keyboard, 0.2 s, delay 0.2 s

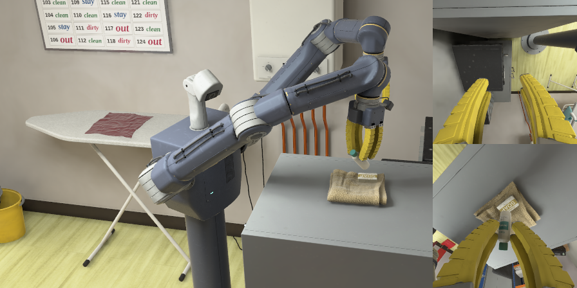R 341 839 1553, -10 99 -7, 52 -1 -86, 22. L 440 819 1862, 0 100 1, -97 0 23, 60. Camera 946, -4 44 90, 100 8 0

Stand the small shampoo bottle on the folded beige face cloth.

R> d1 f1 s2 k5 q11 j4 x7 L> x1
